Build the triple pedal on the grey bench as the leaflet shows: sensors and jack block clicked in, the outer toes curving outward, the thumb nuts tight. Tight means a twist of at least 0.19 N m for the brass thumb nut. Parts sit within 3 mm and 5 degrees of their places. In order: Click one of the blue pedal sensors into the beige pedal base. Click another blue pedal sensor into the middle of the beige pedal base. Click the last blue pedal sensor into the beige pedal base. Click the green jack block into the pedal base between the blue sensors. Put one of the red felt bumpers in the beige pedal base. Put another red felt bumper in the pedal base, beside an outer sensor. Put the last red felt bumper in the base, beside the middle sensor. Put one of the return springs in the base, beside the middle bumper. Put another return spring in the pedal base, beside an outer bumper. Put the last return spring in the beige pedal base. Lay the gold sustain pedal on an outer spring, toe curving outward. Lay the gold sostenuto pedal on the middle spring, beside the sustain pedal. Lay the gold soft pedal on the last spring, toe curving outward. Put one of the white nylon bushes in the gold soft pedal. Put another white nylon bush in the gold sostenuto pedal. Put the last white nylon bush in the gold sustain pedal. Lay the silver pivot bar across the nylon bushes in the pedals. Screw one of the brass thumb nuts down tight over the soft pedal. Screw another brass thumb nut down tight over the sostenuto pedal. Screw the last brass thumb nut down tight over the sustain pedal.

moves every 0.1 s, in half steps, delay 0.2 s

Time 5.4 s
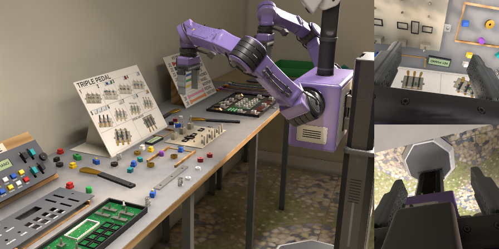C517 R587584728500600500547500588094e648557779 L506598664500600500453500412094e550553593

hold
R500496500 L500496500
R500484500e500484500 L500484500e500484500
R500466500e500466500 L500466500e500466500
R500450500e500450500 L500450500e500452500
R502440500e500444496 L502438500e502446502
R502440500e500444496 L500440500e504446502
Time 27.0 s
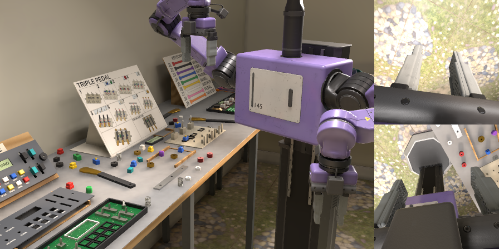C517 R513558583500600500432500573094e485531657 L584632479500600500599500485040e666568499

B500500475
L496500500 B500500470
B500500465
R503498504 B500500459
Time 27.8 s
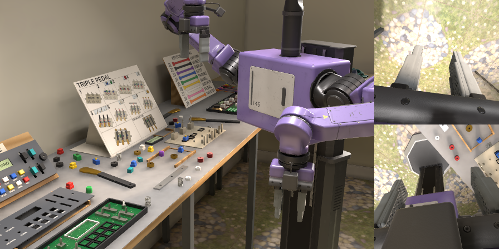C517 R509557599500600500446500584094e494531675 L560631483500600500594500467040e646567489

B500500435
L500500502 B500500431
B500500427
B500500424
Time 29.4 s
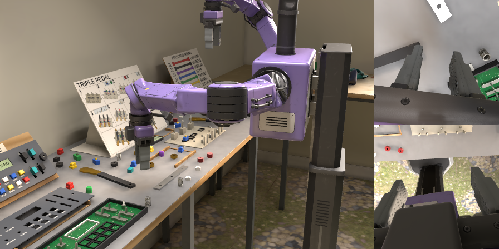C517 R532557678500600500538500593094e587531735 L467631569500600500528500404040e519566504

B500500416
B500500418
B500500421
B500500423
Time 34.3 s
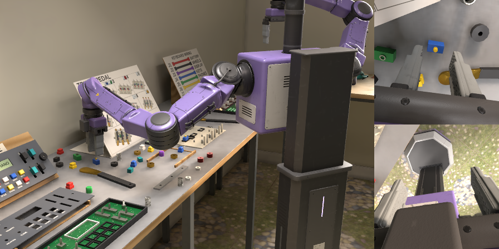C517 R594557705500600500592500539094e673531707 L425643615500600500566500425040e487605560

L500518500
hold
hold
hold
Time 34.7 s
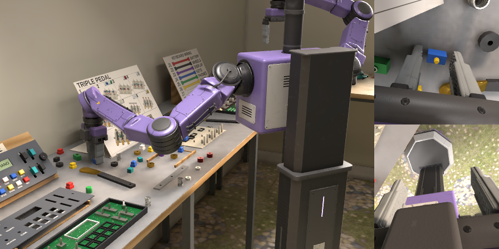C517 R594558705500600500592500539094e673531707 L424649615500600500567500425040e488607561

L500500500500500500474
hold
hold
hold
hold
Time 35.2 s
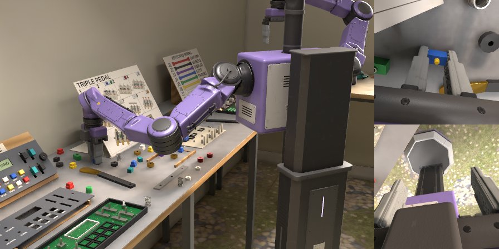C517 R594558705500600500592500539094e673531707 L424649615500600500567500425025e488607561

hold
L502478500
L502454500
L507426507e487468494
L516414514e483460494
L531418528500506500500e485460494
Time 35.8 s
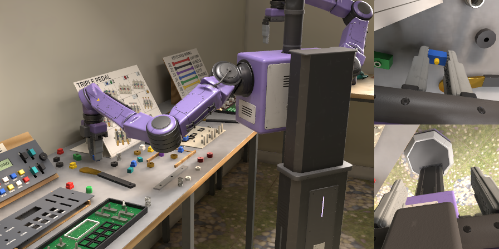C517 R594558705500600500592500539094e673531707 L425644615500600500567500425025e487605560

L546436540500512498500e487464494
L562460556500518498500e490474497
L576482568500524498500e490482503
L595494584500534498500e487486507
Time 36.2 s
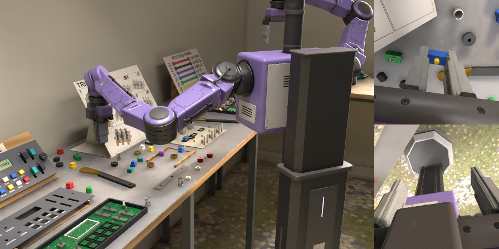C517 R594558705500600500592500539094e673531707 L431631620500600500563501423025e485599559

L607498596500542498500e478486517
L617500601500550498500e468484528
L617500603500554500500e459478539
L619500603500558498500e450468550
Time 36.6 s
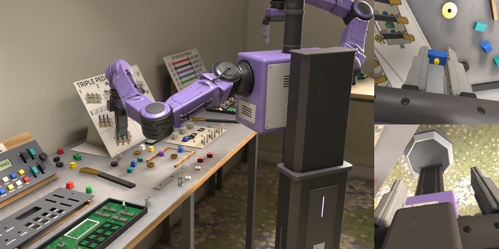C517 R594557705500600500592500539094e673531707 L448629635500600500545500411025e482596560

L617500603502560498500
L617500603502560498500
L617500603502558498500
L619500603502556498500
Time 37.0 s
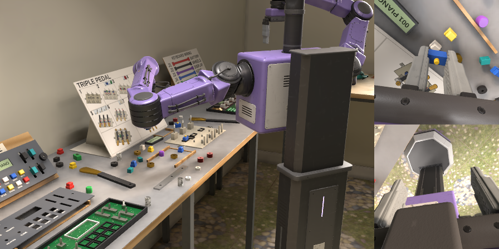C517 R594558705500600500592500539094e673531707 L469629653500600499510499401025e473590569

L617500603502552498500
L617500603502548498500
L613504600502542498500
L602514589502534498500e509432646
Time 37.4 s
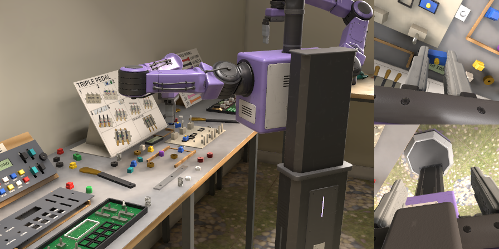C517 R594558705500600500592500539094e673531707 L493629674499600499473499404025e462567597

L586524575502524498500
L557534549502514496500
L531538528
L511528511
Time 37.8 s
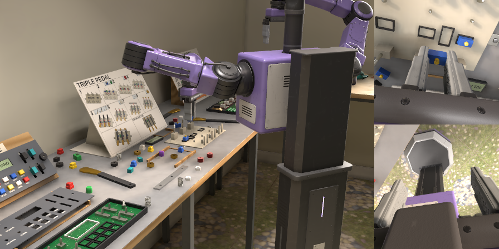C517 R594558706500600500592500539094e673531707 L509633688499600499457498410025e464557621

hold
hold
hold
L500516500
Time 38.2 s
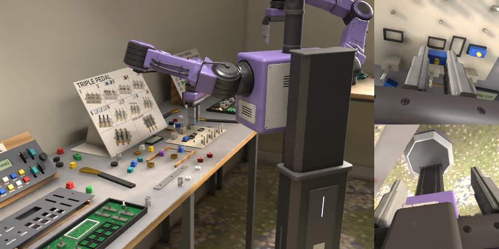C517 R594558705500600500592500539094e673531707 L511637689501600500456500410025e464558623

L498530500500500502500
L496540500
L498534500
L500522500502500500500e498512502
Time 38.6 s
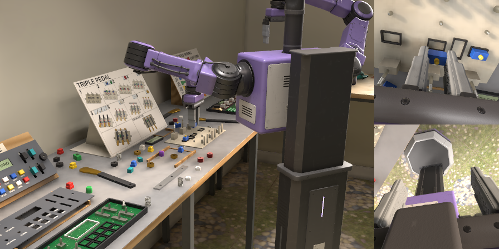C517 R594558705500600500592500539094e673531707 L511641689500600500456500410025e464559625

Le498510500
L500502500
hold
hold
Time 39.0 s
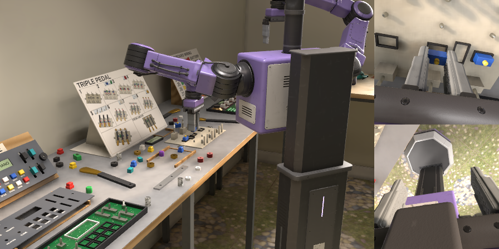C517 R594557705500600500592500539094e673531707 L511644689500600500456500410025e464560625

hold
L500500500
L500504500
L500506500
L500510500
L500510500
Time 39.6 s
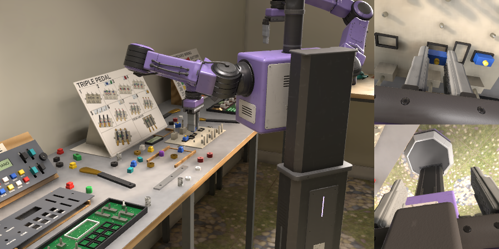C517 R594558705500600500592500539094e673531707 L510644689500600500456500410025e464561625

L500510500
L500510500
L500510500
L500512500
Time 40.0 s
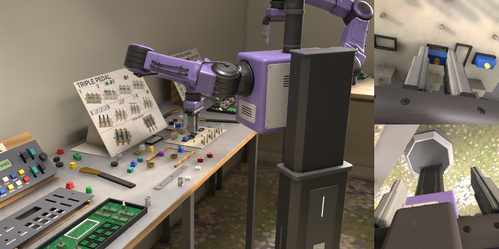C517 R594558705500600500592500539094e673531707 L510646689500600500456500410025e464561626

L500510500
L500508500
L500496500
hold
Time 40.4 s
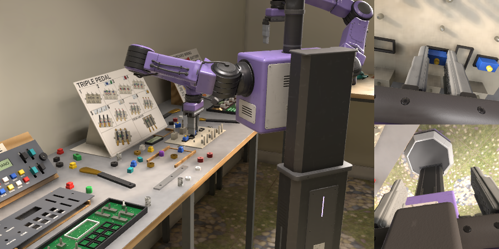C517 R594558705500600500592500539094e673531707 L510648689500600500456500410025e464562626

hold
hold
hold
hold
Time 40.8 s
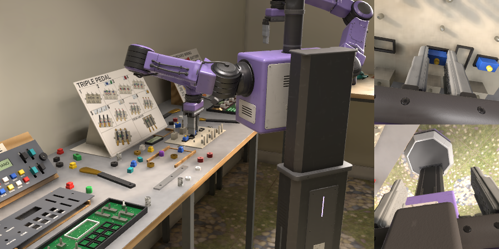C517 R594558705500600500592500539094e673531707 L510647689500600500456500410025e464561626

hold
L502498502498502500500
hold
L502502500
hold
L500504500
hold
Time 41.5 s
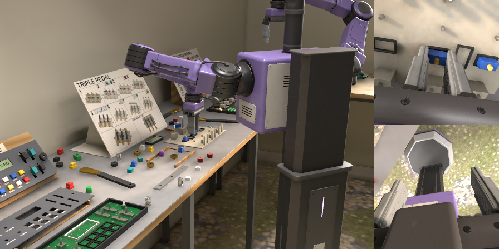C517 R594558705500600500592500539094e673531707 L511647689500600500455499410025e464561627

L498502500
hold
L500502500
hold
L502500500
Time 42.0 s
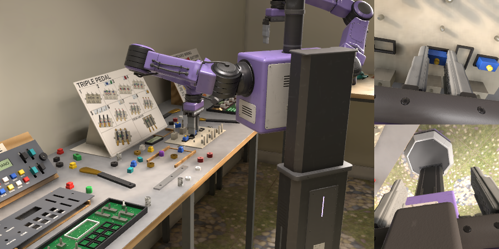C517 R594558705500600500592500539094e673531707 L511647689500600500455500410025e464561627

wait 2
L500502502
L500504500
L500506500
hold
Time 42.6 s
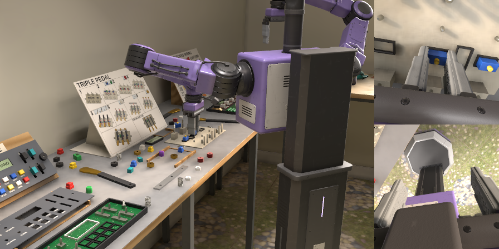C517 R594558705500600500592500539094e673531707 L511648689500600499455499410025e464561627

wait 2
L500508500
L500512500
L500516500
L500520500
L500524500
